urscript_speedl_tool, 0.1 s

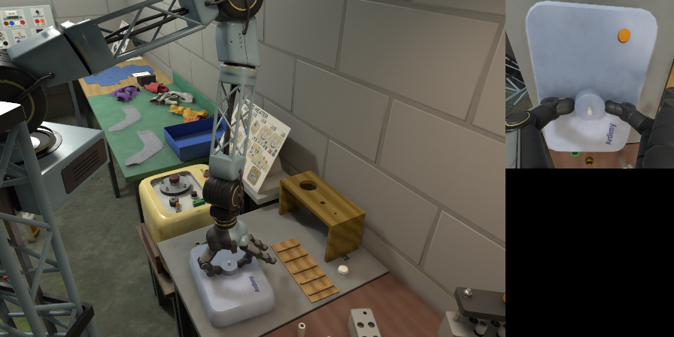R -64 818 779, 3 100 1, 93 -3 37, 46, tips 0 -36 159, 30 124 158, 0 33 161, -30 125 157. Camera 878, 0 52 85, 100 0 0

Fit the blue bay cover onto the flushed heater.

speedl(in_tool([-0.004, 0.000, 0.000, 0.00, 0.00, 0.00]), a=5)
rq_move(209)
set_thumb([0.000, 0.041, -0.009])
set_index([0.000, -0.037, 0.026])
set_middle([0.000, -0.062, -0.025])
set_ring([0.000, -0.043, 0.033])
